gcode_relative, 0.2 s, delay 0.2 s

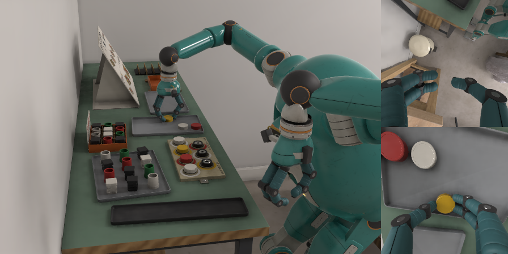R 441 -409 22, 1 0 -100, 98 18 1, 29, tips 0 -23 145, 12 23 146, -12 23 146. L 322 427 169, 0 0 -100, -93 -36 0, 22, tips 0 20 129, 12 -19 131, -12 -19 131. Base. Camera 665 1118 651, -18 -90 -40, -98 19 2

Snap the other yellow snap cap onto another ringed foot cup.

T1 G91 G1 X-5.9 Y28.1 Z17.6 A0.3 B-0.7 C0.7 S13.9
T2 G91 G1 X0.0 Y0.0 Z0.0 A0.0 B0.0 C0.0 S22.6
